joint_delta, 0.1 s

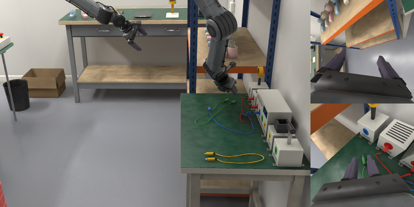R joints 10 46 -77 81 25 -20 -121, 397 -270 81, 70 14 -70, 20 -98 0, 30. L joints -58 40 -24 131 35 -24 129, 213 269 258, 71 0 -71, -66 -35 -66, 94. Torso joints 708. Base. Camera -935 -1464 833, 53 74 -42, 81 -59 -2

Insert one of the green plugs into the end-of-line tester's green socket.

R526480496444456549503500 B500500500
